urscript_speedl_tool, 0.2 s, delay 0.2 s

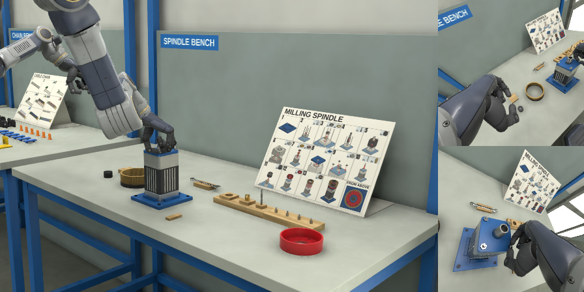R -174 373 1516, -1 100 0, 95 1 31, 2, tips 17 34 106, 19 59 108, 6 43 74, -10 41 65, -21 39 59. L -459 230 1774, 18 94 -29, -86 1 -51, 8, tips 18 -30 106, 18 -64 108, 6 -43 74, -10 -40 66, -21 -39 59. Base. Camera 1382, 0 22 98, 100 -1 0

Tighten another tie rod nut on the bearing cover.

speedl(in_tool([-0.002, 0.002, 0.006, -0.01, -0.01, -0.80]), a=5) # right
rq_move(255) # right
set_thumb([0.001, 0.009, -0.016]) # right
set_index([0.003, -0.009, -0.017]) # right
set_middle([0.000, -0.001, -0.011]) # right
set_ring([0.000, 0.000, -0.006]) # right
set_little([-0.001, 0.000, -0.005]) # right
speedl(in_tool([0.000, 0.000, 0.000, 0.00, 0.00, 0.00]), a=5) # left
rq_move(232) # left
set_thumb([0.000, 0.000, 0.000]) # left
set_index([0.000, 0.000, 0.000]) # left
set_middle([0.000, 0.000, 0.000]) # left
set_ring([0.000, 0.000, 0.000]) # left
set_little([0.000, 0.000, 0.000]) # left
set_base([0.000, 0.000, 0.00])
